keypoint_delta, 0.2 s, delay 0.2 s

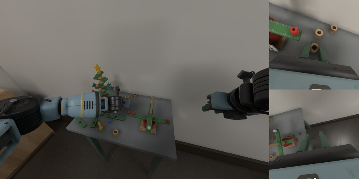R 309 287 233, 12 87 47, 97 -1 -24, 34. L -77 474 451, 9 71 70, 99 0 -13, 26. Base. Head 0 38. Camera 1299, 0 62 79, 100 0 0

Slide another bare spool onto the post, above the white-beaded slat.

R500500500500500499500500499 L530425468474499503525499497
